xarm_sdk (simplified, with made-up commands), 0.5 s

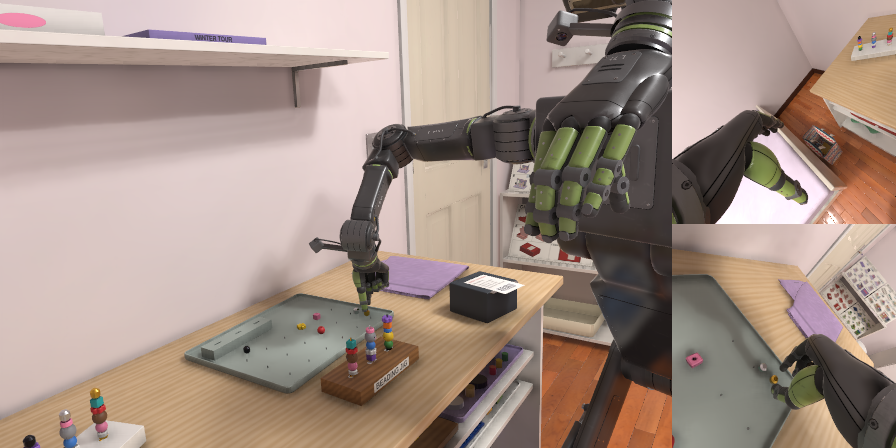R 264 -484 41, -1 0 -100, -73 -68 1, 11, tips 15 28 124, 15 66 126, 6 43 74, -10 40 66, -21 39 60. L 509 227 403, 0 0 -100, -100 0 0, 96, tips 15 12 123, 21 -106 124, 4 -106 125, -13 -107 122, -28 -104 102. Base. Camera 934 502 511, -51 -83 -22, -84 53 -7
right.set_servo_cartesian([264.5, -483.7, 41.4, 179.6, 0.2, -47.2])
right.set_gripper_position(102)
right.move_thumb(15.4, 28.0, 124.5)
right.move_index(15.4, 65.9, 125.7)
right.move_middle(5.9, 43.1, 73.6)
right.move_ring(-10.0, 39.8, 66.4)
right.move_little(-21.0, 39.0, 59.7)
left.set_servo_cartesian([509.0, 227.3, 402.9, 179.9, 0.0, -90.0])
left.set_gripper_position(850)
left.move_thumb(15.0, 12.0, 123.1)
left.move_index(21.1, -105.6, 124.2)
left.move_middle(4.0, -106.2, 125.3)
left.move_ring(-12.6, -106.9, 121.5)
left.move_little(-28.2, -104.4, 102.2)
base.move(0.0, 0.0, 0.0)

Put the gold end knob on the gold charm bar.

right.set_servo_cartesian([264.6, -483.9, 22.8, 180.0, -0.4, -47.7])
right.set_gripper_position(104)
right.move_thumb(15.2, 27.5, 124.2)
right.move_index(15.2, 65.8, 124.9)
right.move_middle(5.7, 43.2, 73.8)
right.move_ring(-10.0, 39.7, 66.4)
right.move_little(-20.7, 39.0, 59.8)
left.set_servo_cartesian([509.2, 227.1, 402.9, 179.9, 0.0, -90.0])
